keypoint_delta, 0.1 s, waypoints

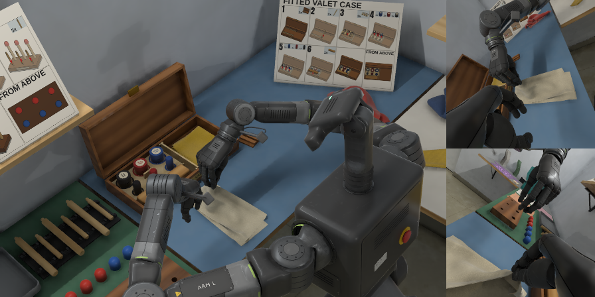R -96 1395 1312, -15 97 -17, -66 -23 -72, 0, tips 15 41 126, 22 49 125, 8 49 126, -10 43 56, -22 41 51. L -148 1334 1156, -1 100 0, -30 0 -95, 32, tips 15 -23 124, 24 -71 126, 6 -71 125, -10 -41 66, -21 -39 60. Base. Camera 1496, -3 69 72, 100 5 0

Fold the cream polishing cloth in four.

R486495486512501514512504514t502527489i498488495m498488493r500500500l501499501 L501500500501501505498501496t500500500i500500500m500500500r500500500l501500499 B500500500
